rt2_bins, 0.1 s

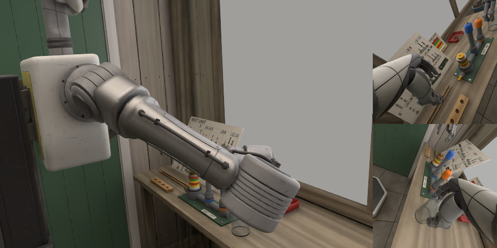R 487 -202 93, 0 0 -100, 34 94 0, 51, tips 13 16 134, 26 83 135, 7 83 135, -11 44 63. L 499 265 182, 4 -2 -100, -87 50 -5, 59, tips 12 -13 134, 26 -88 135, 7 -88 136, -11 -44 71. Base. Camera -111 -901 585, 50 84 -21, 85 -53 -7

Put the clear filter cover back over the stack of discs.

0 124 136 136 128 128 143 166 128 128 128 128 128 128 128 128 128 128 128 127 128 128 128 128 128 128 109 128 128 128 128 128 128 128 128 128 128 128 128 128 128 128
